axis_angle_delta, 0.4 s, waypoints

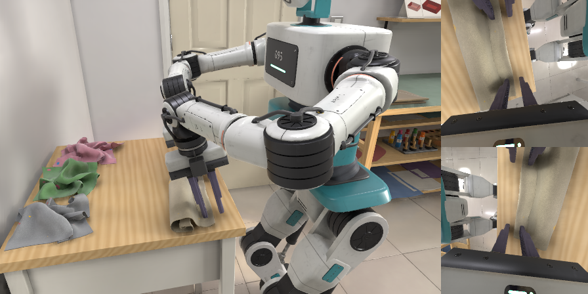R 351 -5 820, -24 0 -97, 97 -6 -24, 28. L 353 163 820, -24 0 -97, -97 6 24, 28. Base. Camera 470 790 1270, -19 -89 -41, -98 21 0

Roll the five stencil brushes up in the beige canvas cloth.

right position: 0.3 0.0 1.9; rotation: 0.72 -0.70 0.01 1.1; gripper: 3.4
left position: 0.3 0.0 1.9; rotation: -0.09 -1.00 -0.04 1.1; gripper: 3.4
base: 0.0 0.0 0.0
